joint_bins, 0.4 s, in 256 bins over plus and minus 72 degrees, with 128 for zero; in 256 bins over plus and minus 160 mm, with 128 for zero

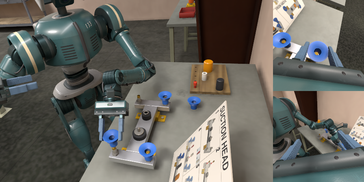R joints 2 51 37 120 -42 91 -52, 303 -274 1187, 11 98 -18, 98 -7 20, 110. L joints 48 0 -55 94 -153 70 18, 513 -150 986, 52 -57 -64, -74 -67 -2, 54. Torso joints 418. Base. Camera 984 -350 1500, -67 48 -57, 64 75 -13

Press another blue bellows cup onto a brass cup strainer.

128 128 128 128 128 128 128 255 126 128 127 125 127 124 127 107 128 128 128 128
